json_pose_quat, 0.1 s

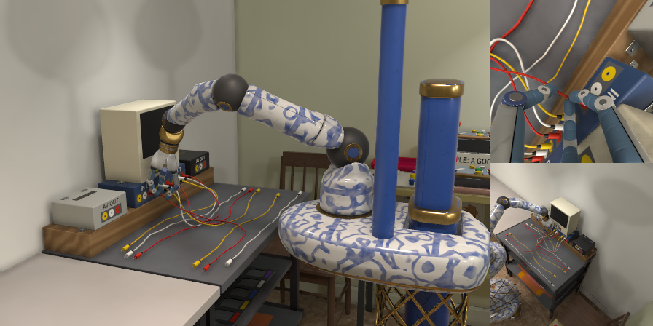R 680 -42 106, 30 -1 -95, 95 0 30, 17, tips 0 -34 147, 6 1 145, -9 1 146. Base. Camera -211 1329 608, 38 -89 -25, -92 -39 -2
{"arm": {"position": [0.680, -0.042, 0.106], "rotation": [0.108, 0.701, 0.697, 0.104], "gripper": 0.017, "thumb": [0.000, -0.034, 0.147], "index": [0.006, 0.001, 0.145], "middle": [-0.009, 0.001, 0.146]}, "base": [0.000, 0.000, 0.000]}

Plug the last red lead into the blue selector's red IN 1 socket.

{"arm": {"position": [0.677, -0.043, 0.105], "rotation": [0.092, 0.704, 0.699, 0.086], "gripper": 0.002, "thumb": [0.000, -0.034, 0.146], "index": [-0.002, 0.001, 0.141], "middle": [0.001, 0.001, 0.142]}}
